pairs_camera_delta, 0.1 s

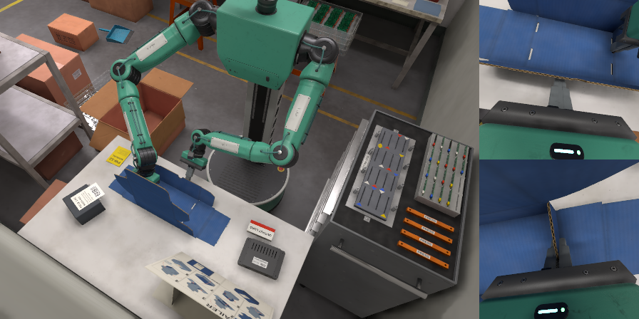R -418 145 1362, -20 75 63, -88 -42 22, 3. L -233 90 1372, -34 90 29, -88 -41 23, 0. Base. Camera 1249, 5 -56 -82

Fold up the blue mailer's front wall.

R: position x=+1 y=+4 z=+14 rotation rx=+2.0 ry=+0.0 rz=-0.7 grip=-3 | L: position x=+38 y=+9 z=+7 rotation rx=+1.8 ry=+0.8 rz=-0.4 | base forward=+0 left=+0 turn_left=+0.0
